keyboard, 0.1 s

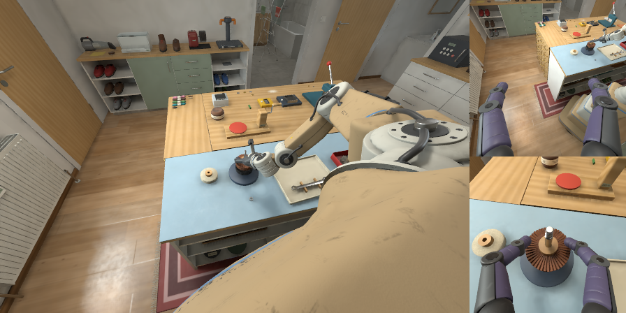R 55 593 542, -25 64 73, 95 0 32, 53, tips 0 -35 146, 0 35 147. L -545 238 -167, 13 51 85, 99 -8 -10, 126, tips 0 75 146, 0 -74 147. Base. Head -42 48. Camera 1583, 1 74 68, 100 -1 0

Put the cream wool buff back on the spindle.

R> a2 r15 s1
